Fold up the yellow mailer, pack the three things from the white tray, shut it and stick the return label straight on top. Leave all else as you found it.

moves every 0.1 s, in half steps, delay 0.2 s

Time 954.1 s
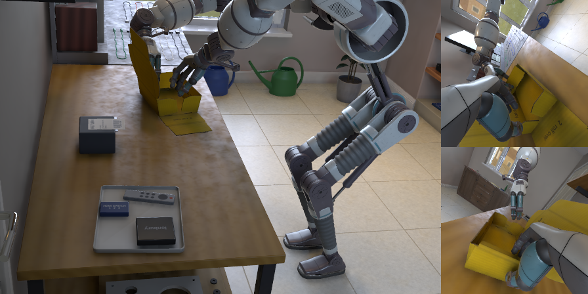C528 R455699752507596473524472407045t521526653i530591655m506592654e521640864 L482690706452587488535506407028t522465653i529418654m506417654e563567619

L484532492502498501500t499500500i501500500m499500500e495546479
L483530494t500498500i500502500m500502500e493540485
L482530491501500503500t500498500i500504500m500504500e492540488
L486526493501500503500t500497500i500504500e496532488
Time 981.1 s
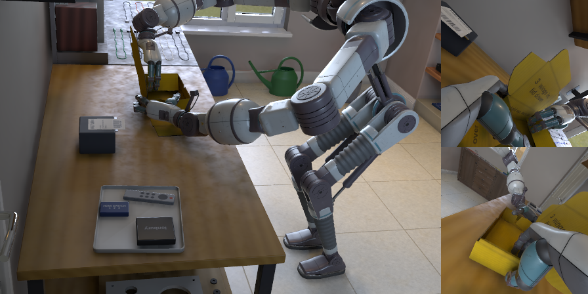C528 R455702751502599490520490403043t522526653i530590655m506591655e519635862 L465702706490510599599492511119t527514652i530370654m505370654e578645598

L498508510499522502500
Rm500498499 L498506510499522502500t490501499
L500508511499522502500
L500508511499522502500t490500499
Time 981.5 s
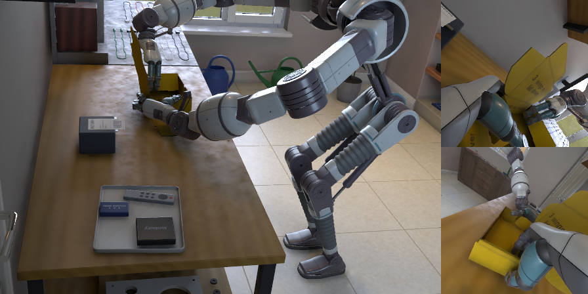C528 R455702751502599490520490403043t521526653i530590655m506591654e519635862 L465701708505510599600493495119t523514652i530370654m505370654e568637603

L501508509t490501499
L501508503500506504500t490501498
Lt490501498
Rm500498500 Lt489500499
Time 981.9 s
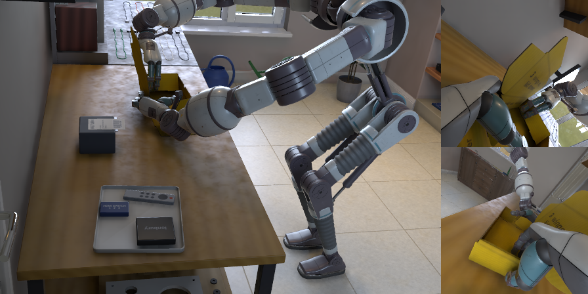C528 R455702751502599490520489403043t522526653i530590655m506591654e519635862 L465701710517511598598492484119t523514652i530370654m505370654e562633607

Lt499500500
R500500500m500498500 Lt506500501
Lt508500501
L500498500499500497500
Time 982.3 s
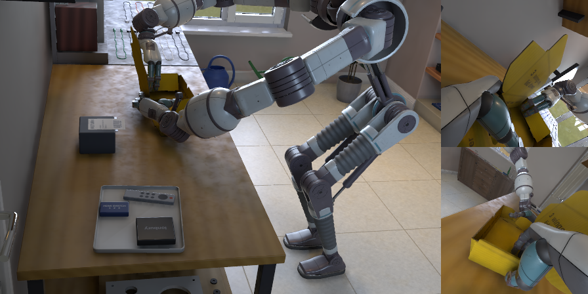C528 R455702751502599490520490403043t522526653i530590655m506590655e519635862 L466702710517511598598494483119t514514651i530370654m505370654e562634607

L499494497499498487500
L496488494496498475500
Rt499501499 L494486493496498471500
L495486492494496470500
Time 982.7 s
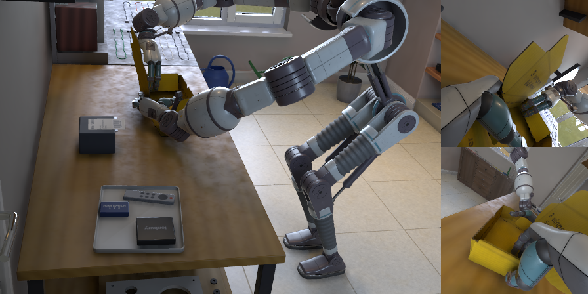C528 R455702751502599490520489403043t522526653i530590655m506590655e519635862 L465701710517510598598488484119t521514652i530370654m505370654e562630606

L507492475496486477500
L519496454498474489500
L531500441498466493500
L531498441498464495500
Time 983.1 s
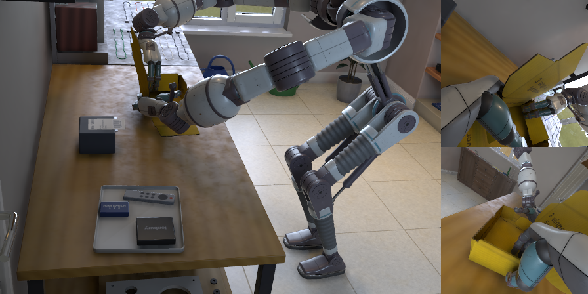C528 R455702751503599490520489403043t521526653i530590655m506590655e519635862 L465699706512510599595470491119t521514652i530370654m506370654e566623602

L533498446497466497500
Rt501501500 L535500451494468498500e611566448
L530498471496476500500
Rt501501501 L522496491497486503500
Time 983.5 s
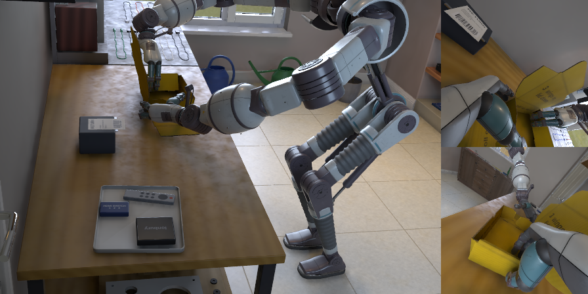C528 R455702751502599490520489403043t521526653i530590655m506590655e519635862 L471699694488512598593467516119t521514652i530370654m506370654e588633589

Rm500499499 L517496500497492503500
L516494497495494502500
L518494504497494503500
L519494507497494503500
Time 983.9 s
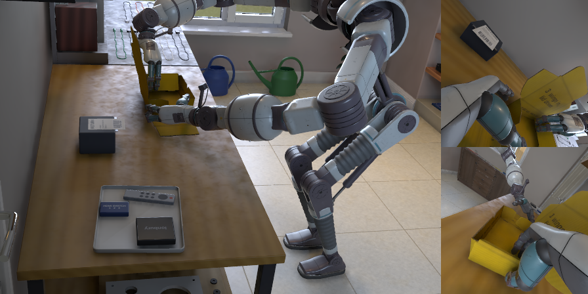C528 R455702751502599490520489403043t521526654i530590655m506590654e519635862 L475698691477516596591469527119t521514652i530370654m506370654e601647586

L518496498497492503500e555580512
Rm500499500 L518494492494490504500e559576513
L527494497494488504500
L529488502492488505500
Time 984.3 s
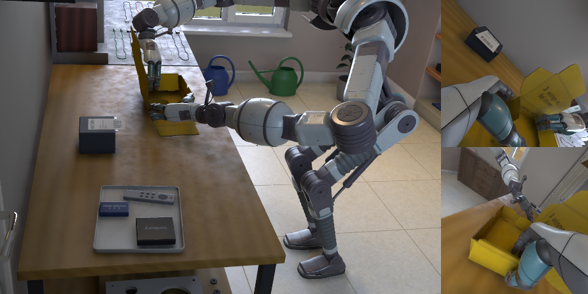C528 R455702751502599490520489403043t522526654i530590655m506590654e519635862 L478697691472519594590471532119t521514652i530370654m506370654e612662588

Rt500501499 L530488505491486507500e551554517
L526486505488492508500t500497501i500502501m500502500
L518486504482506513500
Rm500499501 L507484503477518517500t500496501m500503500
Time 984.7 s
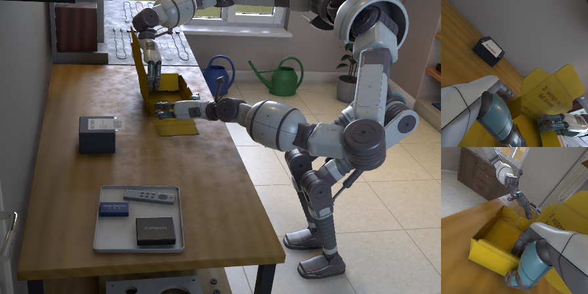C528 R455702751502599490520489403043t521526653i530590655m506590654e519635862 L484695691463524590588478542119t521514652i530370654m506370654e623672591

L504484500474524518500t500498500i500502500m500501500
L504484500472524517500t500485504i500512503m500507501
L505484498472524517500t500497500i500502500m500503500
L506484500472524517500t500496500i500503500m500505500
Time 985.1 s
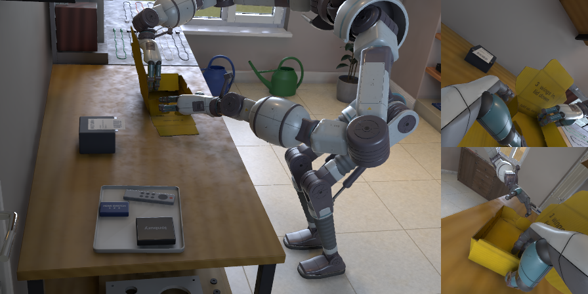C528 R455702751502599490520489403043t522526653i530590655m506590655e519635862 L486693692471535589594495533116t521510653i530374655m506373654e619660586

Rt500502500m500500499 L507484498472524517500i500500499m500504500e473422481
L508484501471524515500t500498499i500503499m500505500e473426486
L507486503471522515500t500497500i500503500m500505500e470424489
L505484504473522516500t500495500i500503500m500505500e467422492
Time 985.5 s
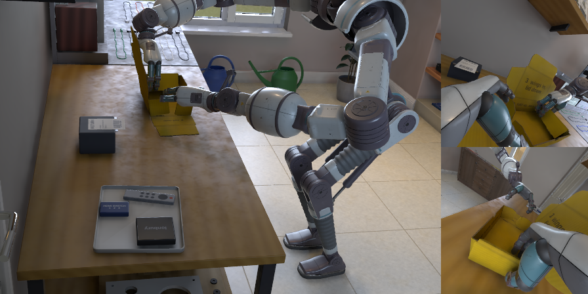C528 R455702751502599490520489403043t522526653i530590655m506590655e519635862 L488690692480550584598512516104t521504653i530379655m506379655e613645582

L507488505475522516500m500501500e465420496
Rt499501501 L504488506475522514500t500484501i500510501m500504500e467420498
L504490506474522514500t500498500i500501500m500502500e472438500
Rm500498500 L504490508474522514500t500499500i500503500m500505500
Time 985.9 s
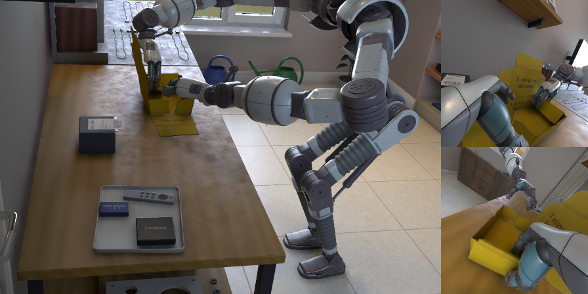C528 R455702751502599490520490403043t522526653i530590655m506591654e519635862 L489688692486563576597524498095t521499653i530383655m506384655e607630581

L505490508475522516500t500502499i500500499m500505500
Rt500501499 L505490510475522516500t500499500m500505500
L504492512472524517500t500496500i500503500m500505500
L503492514470524517500t500496500i500504500m500504500
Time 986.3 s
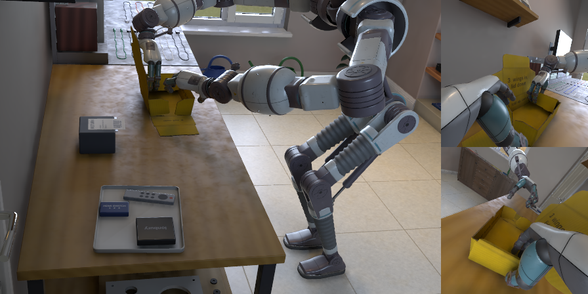C528 R455702751502599490520490403043t521526654i530590655m506590655e519635862 L490686693489574566592533478086t521495653i530388655m506389655e605627581

L503496514472524517500i500505500m500505500
Rt500502500 L501496515472522517500t500496500
L501498515473522516500t500496500i500504500m500505500e473484509
L500496517472524517500t500496500i500505500
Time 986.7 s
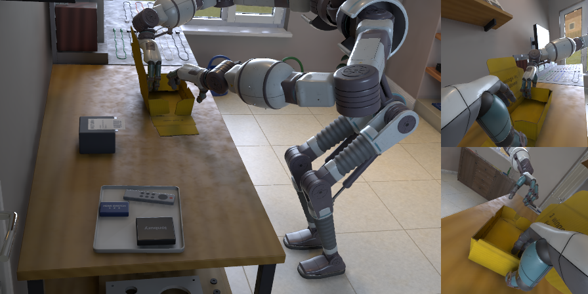C528 R455702751502599490520489403043t521526653i530590655m506590655e519635862 L491685695489585551582537457077t521491653i530392655m506394655e601626582

Rt501502500 L502498518472524517500t500496500m500505500
L502502518470524517500t500496500i500505500
L499502519470522517500t500496500i500505500m500505500
L499502521473522516500t500496500i500505500
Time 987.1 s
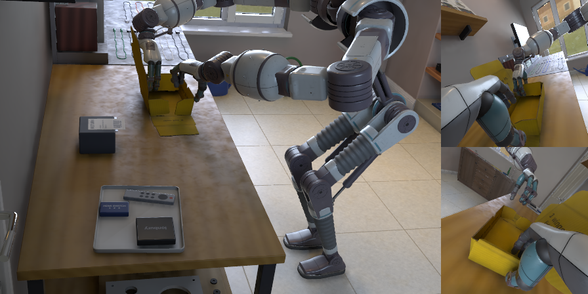C528 R455702751502599490520489403043t521526653i530590655m506590655e519635862 L491685697485592536569536437067t521486653i530397655m506399655e596623584

Rt501502499 L499502519473524516500t500496500i500505500m500505500
L501502520472524517500t500496500i500505500e467478515
L501504520472524517500t500496500i500505500m500504500
Rt500501500 L501504520472522517500t500496500i500505500m500503500
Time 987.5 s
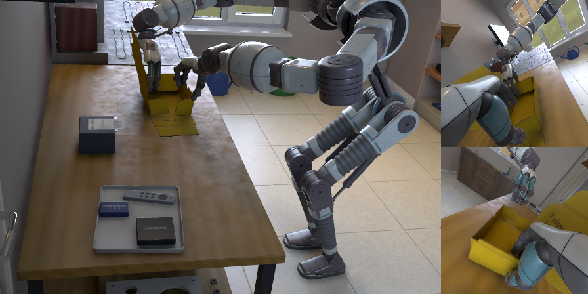C528 R455702751502599490520490403043t521526653i530590655m506590655e519635862 L491686701479596520553528420057t521481653i530403655m506405655e589620587

L501506520472522517500t500496500i500505500m500505500
L499504519472522517500t500496500
L501504515479518511500t500499500m500501500
Lt501488498i500508499m500504499
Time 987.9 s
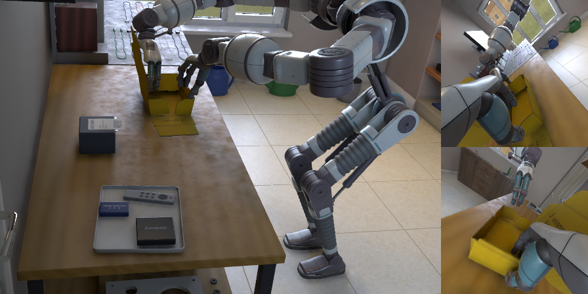C528 R455702751502599490520489403043t522526653i530590655m506590655e519635862 L490687704468595505535517408047t521477653i529409655m506409655e583617590

L499500502497502501500t500499500i500501500m499500500
Lt500496500i500502500m500502500
Lt499504500i500496500m500498500
Lt500502500
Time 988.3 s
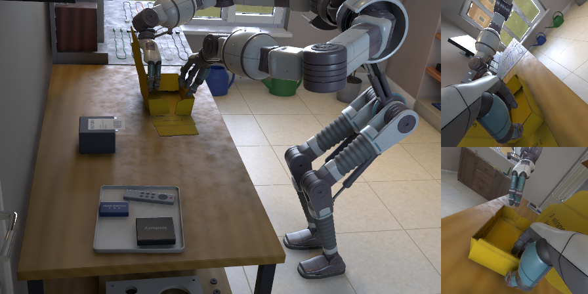C528 R455702751502599490520490403043t522526653i530590655m506590655e519635862 L490687705465594500529511405037t522471653i529414654m506412654e581616591

Lm500499500
hold
L501498498
Rm500499499
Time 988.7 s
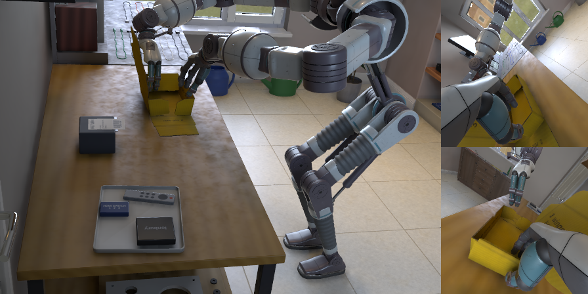C528 R455702751502599490520489403043t522526653i530590655m506590655e519635862 L490687705465594500529511405042t522473653i529411654m506411654e581616591

hold
hold
L496520499497502507500t500498500i500501500m500502500
Rm500499500 L491538495496502516500t500496500i500504500m500504500
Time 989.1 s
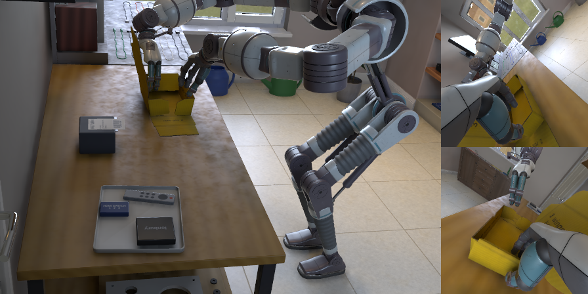C528 R455702751502599490520490403043t522526653i530590655m506590654e519635862 L490687705465594500529511405042t522473653i529411654m506411654e581616591

L492548493495502519500t500496500m500505500
L492544493496502518500t500496500i500504500m500505500
L494538498498502512500t500497500i500504500m500504500e502522501
L497530501t500497500i500504500m500505500e496514505
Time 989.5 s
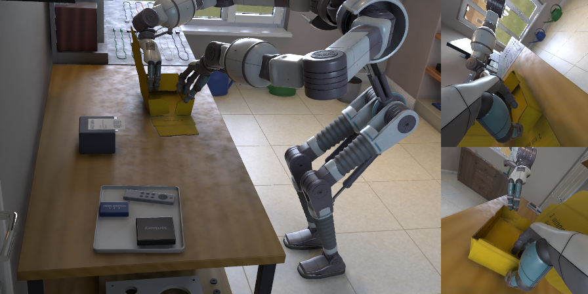C528 R455702751502599490520490403043t522526653i530590655m506590654e519635862 L488695704454589498527511404034t522469653i529415654m506416654e583623591

L499524504t499497500i500504500m500504500e497512503
L499524502t499497500i500504500m500505500e497516503
Rt499501500 L499516502t500497500i500504500m500503500
L499506504t500496500i500504500m500503500
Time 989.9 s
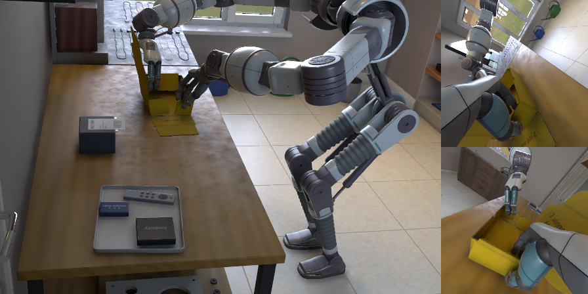C528 R455702751502599490520489403043t522526653i530590655m506590654e519635862 L488701704452588498526512404025t521466653i529419654m506421654e582625591

L498500506i500504500m500502500
Rm500498500 L499500504t500496500
Rm500498501
Lt501486496i500509497m500505498
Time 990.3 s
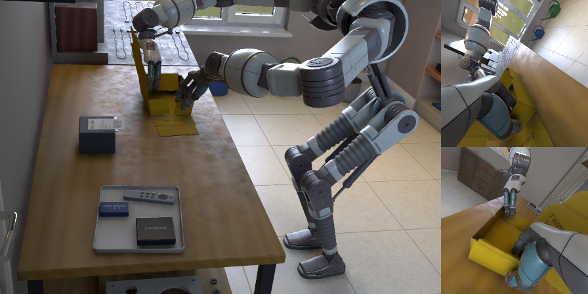C528 R455702751502599490520489403043t521526653i530590655m506590654e519635862 L487702705452588498526512404018t521462653i529424654m506424654e581626592

Lt500499500i500502500m500503500
Rt500502500 Lt500498501i500503501m500504501
Lm500503501
Rm500500499 Lt500498501i500503501m500505500
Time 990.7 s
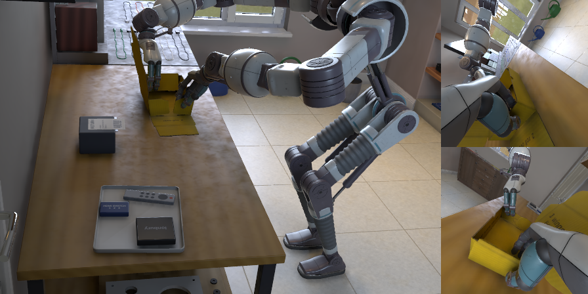C528 R455702751502599490520489403043t521526653i530590655m506589655e519635862 L487701705452588498526512404009t522457652i529428654m506427654e581626592

Lt500495500i500506500m500506500
Lt500494500i500506500m500505500
Lt500495500i500506500m500504500
Rt501501500 Lt500492498i500506498m500503499
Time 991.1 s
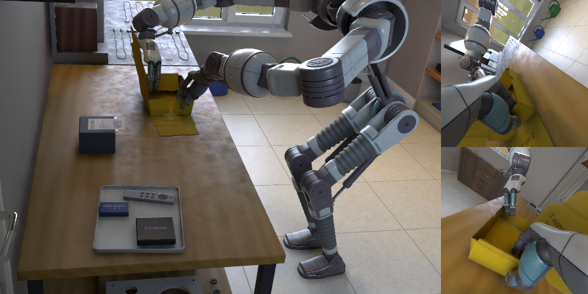C528 R455702751502599490520489403043t521526653i530590655m506590654e519635862 L487701705452588498526512404001t522454654i529432655m506433655e581626592

Lt502477490i500516492m501508495
Lt505462481i499525487m501512493
Lt506459478i499528485m501514492
Lt505460479
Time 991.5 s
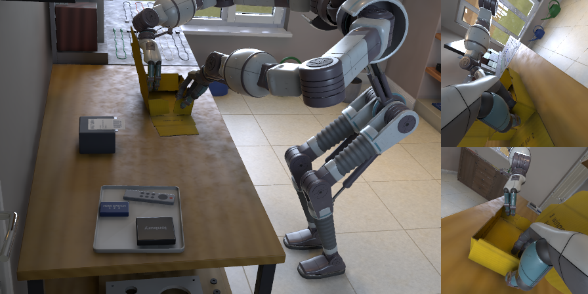C528 R455702751502599490520490403043t521526653i530590655m506590654e519635862 L487702705452588498526512404000t522452653i530434655m506435654e581626592

hold
hold
L494500498499502497500
L485502494500506496500
L478504492501510492500
